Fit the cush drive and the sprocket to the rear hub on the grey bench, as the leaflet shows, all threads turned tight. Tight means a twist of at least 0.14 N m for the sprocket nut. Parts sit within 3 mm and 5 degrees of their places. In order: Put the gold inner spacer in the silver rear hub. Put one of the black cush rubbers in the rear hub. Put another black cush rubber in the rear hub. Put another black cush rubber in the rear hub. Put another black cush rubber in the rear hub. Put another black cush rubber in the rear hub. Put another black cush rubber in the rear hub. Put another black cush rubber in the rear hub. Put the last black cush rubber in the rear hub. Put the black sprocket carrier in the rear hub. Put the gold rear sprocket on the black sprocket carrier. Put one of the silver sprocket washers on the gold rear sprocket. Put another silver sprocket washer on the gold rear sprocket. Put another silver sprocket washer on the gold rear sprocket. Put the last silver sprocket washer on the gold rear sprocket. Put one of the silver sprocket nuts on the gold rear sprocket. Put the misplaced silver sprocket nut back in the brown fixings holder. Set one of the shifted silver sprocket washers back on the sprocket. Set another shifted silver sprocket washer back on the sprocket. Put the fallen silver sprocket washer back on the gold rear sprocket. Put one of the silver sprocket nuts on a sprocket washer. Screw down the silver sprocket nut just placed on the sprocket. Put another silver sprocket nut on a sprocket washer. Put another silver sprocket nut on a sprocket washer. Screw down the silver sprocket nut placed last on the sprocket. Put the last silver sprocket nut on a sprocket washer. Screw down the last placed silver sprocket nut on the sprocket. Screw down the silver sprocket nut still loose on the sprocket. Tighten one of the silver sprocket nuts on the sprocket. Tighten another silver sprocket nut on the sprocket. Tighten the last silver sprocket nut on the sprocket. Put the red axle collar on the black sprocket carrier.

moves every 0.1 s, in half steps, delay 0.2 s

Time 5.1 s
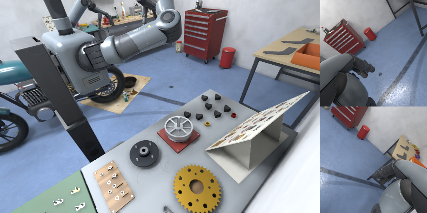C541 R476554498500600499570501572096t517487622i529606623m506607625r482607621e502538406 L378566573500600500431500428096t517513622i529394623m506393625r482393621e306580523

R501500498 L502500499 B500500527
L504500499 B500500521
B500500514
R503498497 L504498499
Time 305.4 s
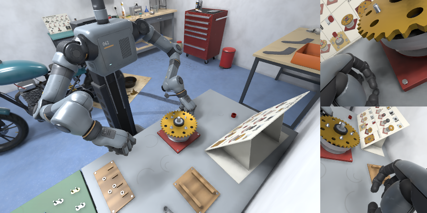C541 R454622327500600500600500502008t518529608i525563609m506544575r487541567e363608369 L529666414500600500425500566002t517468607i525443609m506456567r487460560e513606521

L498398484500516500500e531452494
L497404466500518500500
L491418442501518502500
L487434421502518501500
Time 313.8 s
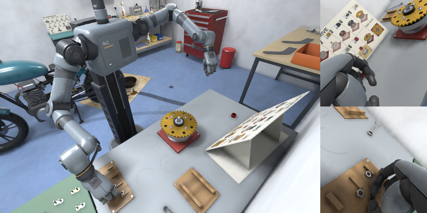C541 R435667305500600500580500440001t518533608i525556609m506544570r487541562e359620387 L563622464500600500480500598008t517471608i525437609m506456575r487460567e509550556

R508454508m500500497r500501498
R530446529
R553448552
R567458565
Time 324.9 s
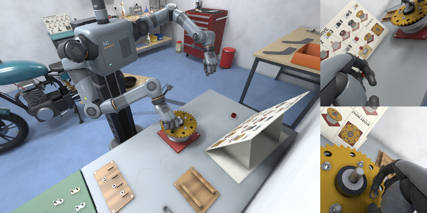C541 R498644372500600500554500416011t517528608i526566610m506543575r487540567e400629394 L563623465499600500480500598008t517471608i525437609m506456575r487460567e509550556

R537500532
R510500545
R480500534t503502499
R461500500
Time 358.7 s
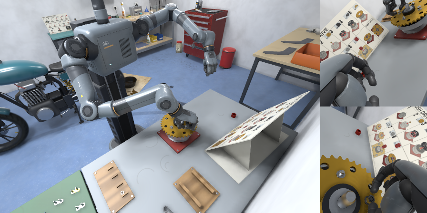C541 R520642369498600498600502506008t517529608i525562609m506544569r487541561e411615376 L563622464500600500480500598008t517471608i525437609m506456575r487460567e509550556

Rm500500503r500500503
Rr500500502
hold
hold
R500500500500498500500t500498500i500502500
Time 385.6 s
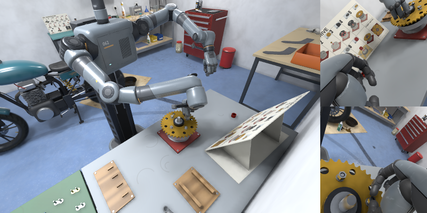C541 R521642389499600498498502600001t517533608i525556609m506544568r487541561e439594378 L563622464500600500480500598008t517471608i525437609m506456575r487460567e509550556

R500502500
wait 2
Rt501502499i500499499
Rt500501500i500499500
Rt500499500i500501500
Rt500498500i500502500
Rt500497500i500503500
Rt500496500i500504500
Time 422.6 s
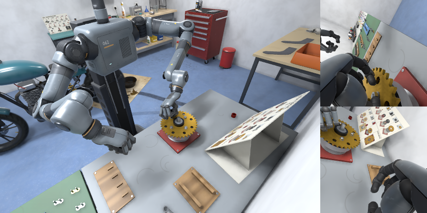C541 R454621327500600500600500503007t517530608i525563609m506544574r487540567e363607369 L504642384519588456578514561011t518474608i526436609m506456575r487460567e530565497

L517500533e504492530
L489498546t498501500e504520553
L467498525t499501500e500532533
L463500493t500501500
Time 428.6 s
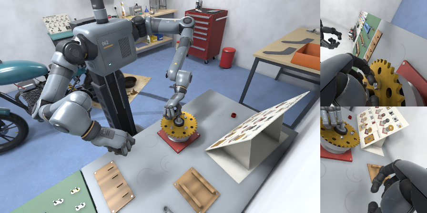C541 R454622326500600500600500502007t517530608i525563609m506544574r487540567e362607369 L507642386519588456578514561009t517471607i526435609m506456575r487460567e530561497

L484500463
L514500451
L530502471
L535502505
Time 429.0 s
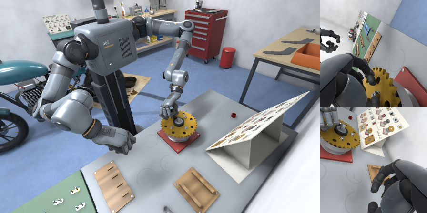C541 R454621327500600500600500503007t517530608i525563609m506544574r487540567e362607369 L504642385519588456578514561011t518473608i526436609m506456575r487460567e530567499

L519498534t498501501e504494530
L489498544t498501501e503520551
L467500525e500532531
L463500491
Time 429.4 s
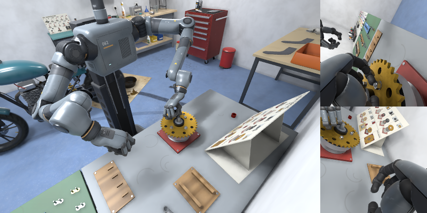C541 R454622326500600500600500502007t517530608i525563609m506544574r487540567e362607369 L507642386519588456578514561009t517472607i526435609m506456575r487460567e530562498

L483500461
L512500451t501500500
L529502470
L536502505t500498499
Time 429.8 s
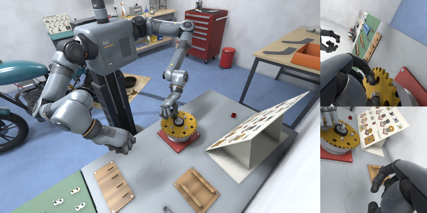C541 R454622327500600500600500503007t517530608i525563609m506544574r487540567e362607369 L504642385519588456578514561011t517473608i526436609m506456575r487460567e530567500

L521500534t499500501
L491500546t498501501
L467500525
L461498492
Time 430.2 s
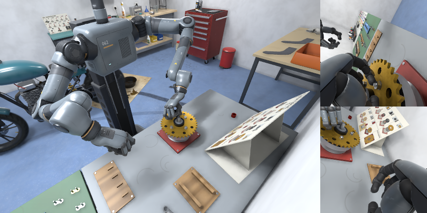C541 R454622327500600500600500502007t517530608i525563609m506544574r487540567e362607370 L507642387519588456578514561009t518471607i526435609m506456575r487460567e530561497

L482500463
L511500454
L515500477
L509502510
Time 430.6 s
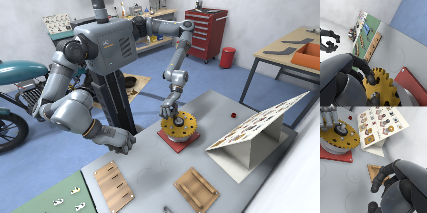C541 R454621327500600500600500503007t517530608i525563609m506544574r487540567e362607369 L504642384519588456578514561011t517473608i526436609m506456575r487460567e530565497

L506500521
Lt501500500
hold
hold
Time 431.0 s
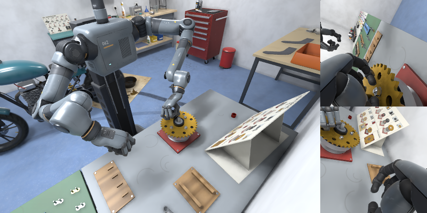C541 R454622327500600500600500502007t517530608i525563609m506544574r487540567e362607369 L505642385519588456578514561010t517472608i526436609m506456575r487460567e530563498

hold
hold
L517500493e499490490
L529500492e499488490
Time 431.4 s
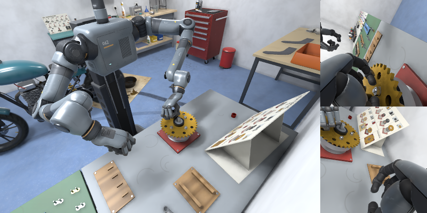C541 R454622327500600500600500502007t517530608i525563609m506544574r487540567e362607369 L505642385519588456578514561010t518472608i526436609m506456575r487460567e530563498

L512500513e501492512
Re500502500 L483500536e503502534
L462500522
L459500494
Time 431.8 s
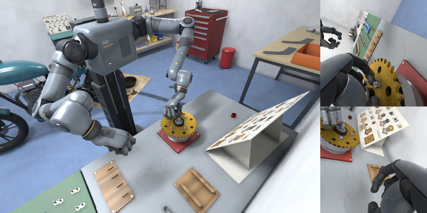C541 R454622326500600500600500502007t517530608i525563609m506544574r487540567e362607370 L508642386519588456578514561010t518472608i526435609m506456575r487460567e530561498

L484498465
L514500453t500499500
L532502471t499498499
L535504501t499498499e501470498
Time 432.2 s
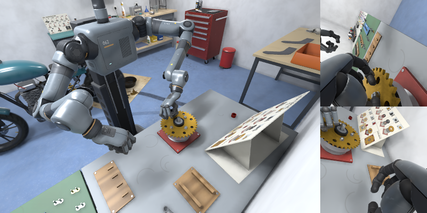C541 R454621328500600500600500503007t517530608i525563609m506544574r487540567e362607369 L504642385519588456578514561011t518474608i526436609m506456575r487460567e530566499

L516500531e504500530
L491498546t498501501
L470498527
L461500494
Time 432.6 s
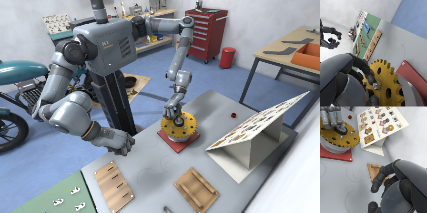C541 R454622327500600500600500502007t517530608i525563609m506544574r487540567e362607370 L507642388519588456578514561009t517471607i526435609m506456575r487460567e531562500

L482500461
L510500452
L514502476
L509504510
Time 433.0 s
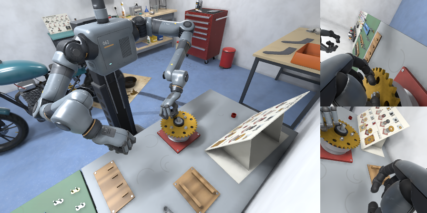C541 R454621328500600500600500503007t517530608i525563609m506544574r487540567e363607369 L504642385519588456578513561011t518473608i526436609m506456575r487460567e530567500

R498500501 L505498519
R502496506 L504498514
hold
hold
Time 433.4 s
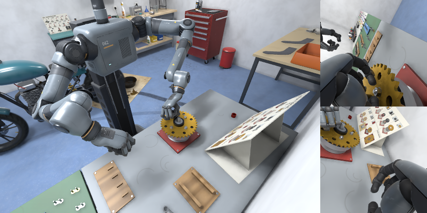C541 R454622327500600500600500502007t517530608i525563609m506544574r487540567e362607369 L505642385519588456578514561009t517472607i526436609m506456575r487460567e530564498

hold
hold
L499500502502494501500i500501500
L499500502507486502500
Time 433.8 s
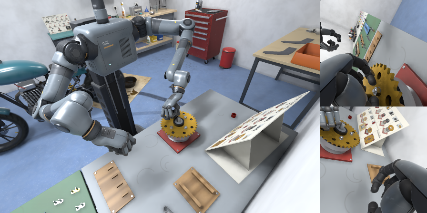C541 R454622326500600500600500502007t517530608i525563609m506544574r487540567e362607369 L505642385519588456578514561009t517472607i526436609m506456575r487460567e530564498

L498498501507480504500
L498498499508478506500
L498500499508480506500
L498500499507486502500
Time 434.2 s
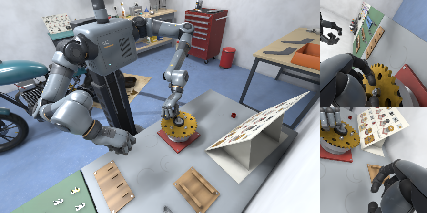C541 R454622327500600500600500502007t517530608i525563609m506544574r487540567e362607369 L505642386521590463570513570009t517472607i525436609m506456575r487460567e530570500

L498500501504492501500t501499500
hold
hold
hold
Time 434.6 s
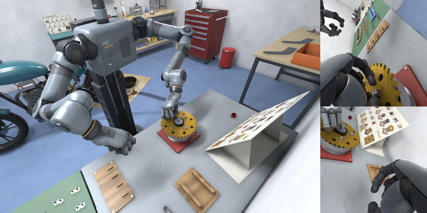C541 R454622327500600500600500502007t517530608i525563609m506544574r487540567e363607369 L505642386522592469563511577009t517472608i525436609m506456575r487460567e529575501

L501500502t501500500i499505500
L501500504t500501500
Lt500501500
Li500505500
Li500505500
Li500505500
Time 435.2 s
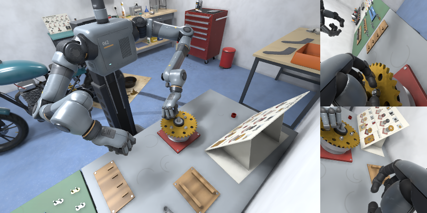C541 R454622327500600500600500502007t517530608i525563609m506544574r487540567e362607369 L505642386522592469563511577007t517472608i525441609m506456575r487460567e529574502

Li500505500
Lt500496499i500503498
Lt501486494i499510492m500500498r500500498
Lt504475488i499518484m500500497r500500497
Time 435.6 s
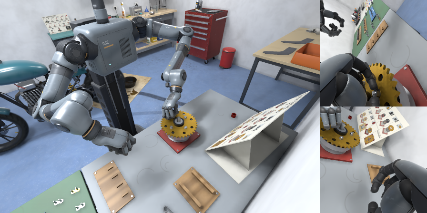C541 R454622327500600500600500502007t517530608i525563609m506544574r487540567e362607369 L505642386522592469563511577005t517473608i525447609m506456575r487460567e529574502

Lt504474486i498520483
L500500500t504476486m500500497r500500497
L500500500500502500500t505473484i498524481m500500497r500500497
L500502500500510500500t505472483i498524480m500500497e505470486
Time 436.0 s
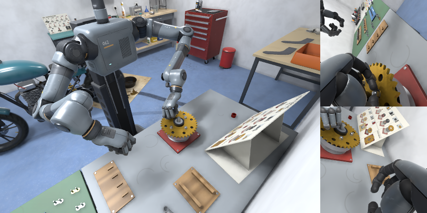C541 R454622327500600500600500502007t517530608i525563609m506544574r487540567e362607369 L505642386522592469563511577002t517470608i525447608m506456572r487460564e529574502

L502502499500518500500t506472483i498525479m500500497r500500497e506452478
L502502499500522500500t506470480i498526476m500500497
L504504499500522500500m500500497r500500497
L504504499500522500500m500500497r500499497
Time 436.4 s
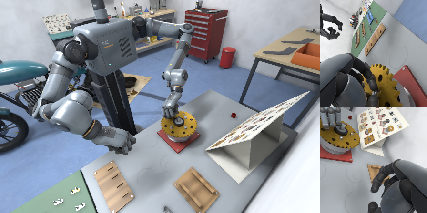C541 R454622327500600500600500502007t517530608i525563609m506544574r487540567e363607369 L505642387520592467569511572001t516469608i524447609m506456569r487460561e530569500

L504504499500522500500m500500497
L503504497500522500500
L503504497500522500500m500499498r500499499
L503504497500524500500
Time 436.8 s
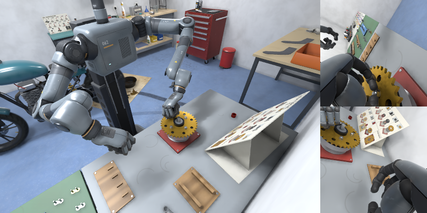C541 R454622327500600500600500502007t517530608i525563609m506544574r487540567e362607369 L504642387514592464580511560001t516469608i524447609m506456565r487459557e530562495

L503504497500524500500
L503502497500524500500
L503502497500522500500e496516485
L503504495500522500500
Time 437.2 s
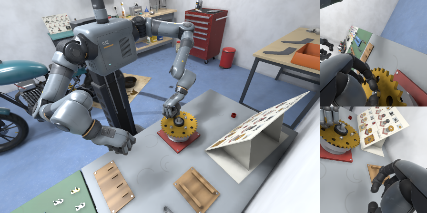C541 R454622327500600500600500502007t517530608i525563609m506544574r487540567e362607369 L504642387507592462589511543002t517469608i525446609m506455563r487458557e529569495

L503504495500524500500
L503504495500524500500
L503504495498522501500
L503504495498516501500
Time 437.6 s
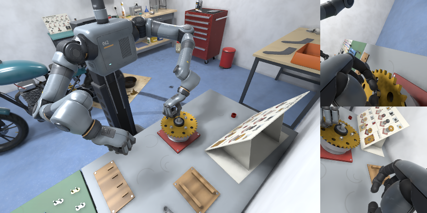C541 R454622327500600500600500502007t517530608i525563609m506544574r487540567e363608369 L504642387501592461595511530002t517469608i525446609m506455563r487458557e529571492

L503504495500510500500
L505504495500508500500
L505502495499510498500
L505504495500508500500
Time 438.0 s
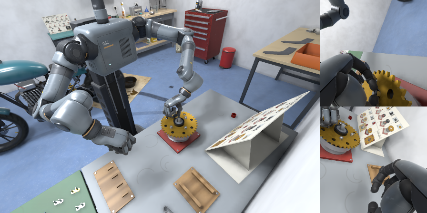C541 R454622327500600500600500502007t517530608i525563609m506544574r487540567e363608369 L504642387496592461598512517002t517469608i525446610m506455563r487458557e528574490

L505504495500508500500
hold
hold
L501502498500500500500
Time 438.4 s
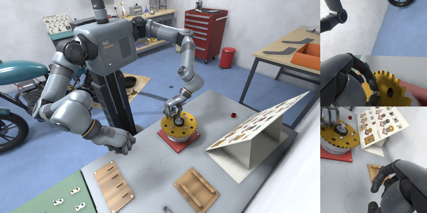C541 R454622327500600500600500502007t517530608i525563609m506544574r487540567e363608369 L503642387494592462599512512002t517469608i525446610m506455563r487458557e527575489

hold
L501502498
hold
L500500500
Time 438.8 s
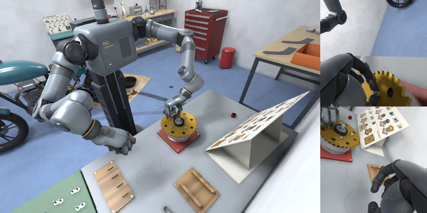C541 R454622327500600500600500502007t517530608i525563609m506544574r487540567e363608369 L503642387494592462599512512002t517469608i525446610m506455563r487458557e527575489

hold
hold
hold
Lt506471480i498526477r500499500
